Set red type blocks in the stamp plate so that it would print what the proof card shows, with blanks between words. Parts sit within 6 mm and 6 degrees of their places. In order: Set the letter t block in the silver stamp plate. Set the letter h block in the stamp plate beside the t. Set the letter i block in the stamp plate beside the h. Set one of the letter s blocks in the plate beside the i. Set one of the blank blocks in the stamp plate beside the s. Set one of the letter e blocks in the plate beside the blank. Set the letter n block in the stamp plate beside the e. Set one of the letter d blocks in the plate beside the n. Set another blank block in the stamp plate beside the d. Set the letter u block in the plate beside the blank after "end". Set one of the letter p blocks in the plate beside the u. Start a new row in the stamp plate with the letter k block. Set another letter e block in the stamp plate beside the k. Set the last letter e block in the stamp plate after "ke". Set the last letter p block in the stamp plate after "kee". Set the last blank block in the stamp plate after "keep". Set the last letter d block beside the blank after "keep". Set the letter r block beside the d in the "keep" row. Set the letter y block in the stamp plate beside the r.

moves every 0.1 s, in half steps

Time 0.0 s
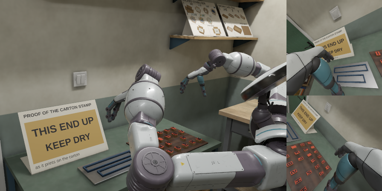C515 R581589621500600500409500542119t521486652i530630654m506630655e714563637 L483599516501600500591500459119t522514652i530370654m506370654e509592399

hold
R500500500
R500496500 L500502500
R500492500e502488498 Le502496498
R500486500e504482497 Le503492495
R502482500e504476497 Le503488495
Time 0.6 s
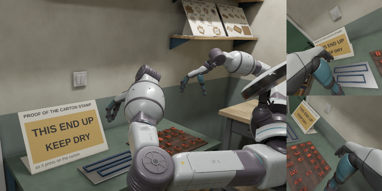C515 R581587621500600500409500542119t521486652i530630654m506630655e714561636 L483599516501600500591500459119t522514652i530370654m506370654e509591399

R502480500e503474495 Le505490495
R500476500e505468495 Le505488495
R500474500e505466495 Le505486493
R500468500e505460495 Le507482493
R500466500e505458495 Le506482491
